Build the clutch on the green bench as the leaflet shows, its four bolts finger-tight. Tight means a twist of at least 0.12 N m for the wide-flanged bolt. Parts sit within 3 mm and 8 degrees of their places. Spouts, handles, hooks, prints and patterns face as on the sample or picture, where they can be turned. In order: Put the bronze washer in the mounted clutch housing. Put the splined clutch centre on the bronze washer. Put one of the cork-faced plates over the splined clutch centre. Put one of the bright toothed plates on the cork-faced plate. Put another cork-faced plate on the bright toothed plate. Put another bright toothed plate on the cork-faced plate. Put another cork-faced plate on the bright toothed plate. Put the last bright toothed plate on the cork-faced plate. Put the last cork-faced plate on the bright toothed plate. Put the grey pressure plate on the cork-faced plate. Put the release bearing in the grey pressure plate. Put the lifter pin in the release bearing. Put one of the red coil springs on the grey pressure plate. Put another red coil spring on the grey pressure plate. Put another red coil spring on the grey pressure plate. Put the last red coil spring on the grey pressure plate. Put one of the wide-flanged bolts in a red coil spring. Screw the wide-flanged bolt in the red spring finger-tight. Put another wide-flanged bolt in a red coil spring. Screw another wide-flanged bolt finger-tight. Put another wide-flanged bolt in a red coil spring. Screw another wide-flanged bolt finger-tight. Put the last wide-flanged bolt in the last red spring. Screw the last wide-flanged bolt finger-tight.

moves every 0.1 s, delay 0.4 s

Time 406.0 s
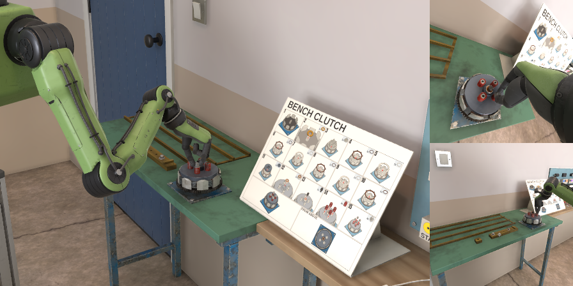C524 R490689650500600500600500505001t516535624i517556625m507545564r490542557e436669586

Rt494506500i506494500r500500502
Rt501508499i500492499m500500502
Rt510512498i495487496
Rt513515497i493484494
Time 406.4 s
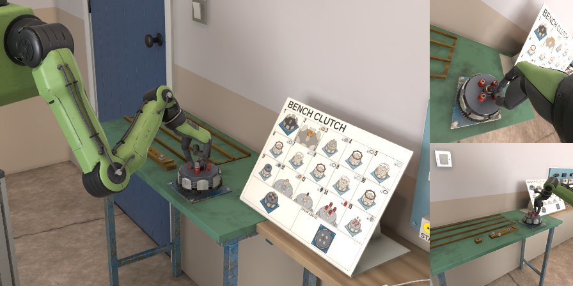C524 R490689650500600500600500505006t511531624i522559625m507545567r490541560e436669586

Rt515509498i495489495
Rt514509497i495489495r500500501
Rt514511496i495488494
Rt514513496m500500501
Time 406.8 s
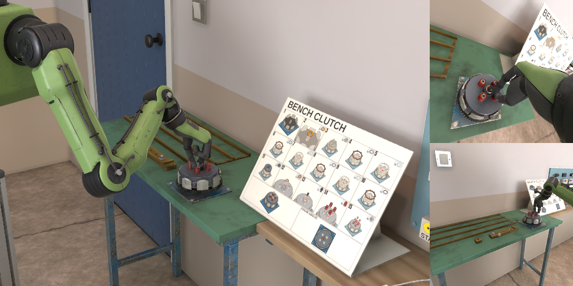C524 R490689650500600500600500505000t507538624i526551625m507544570r490541562e436669586

Rt514514495i496487493
Rt514516494i496486493
hold
Rt514518493
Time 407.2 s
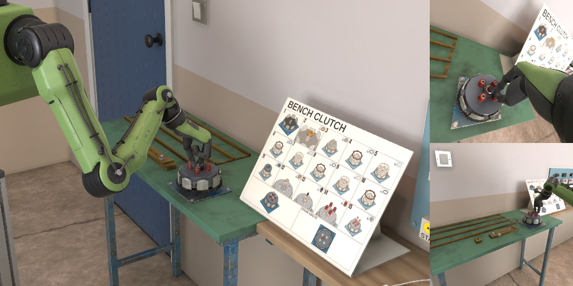C524 R490689651500600500600500506000t508538624i524551625m507545570r490541562e436669586

hold
Rt509499500i499503500
Rt509496500i499506500
Rt508496500i499506500
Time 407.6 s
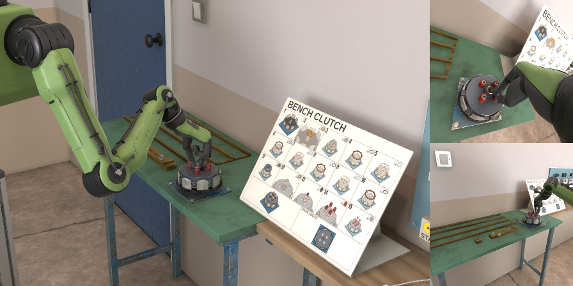C524 R490689651500600500600500506000t508536624i517554625m507545571r490541562e436669587

Rt500498500i502503500
Rt493500500i507500500
Rt489504500i511496500
Rt490506500i510494500
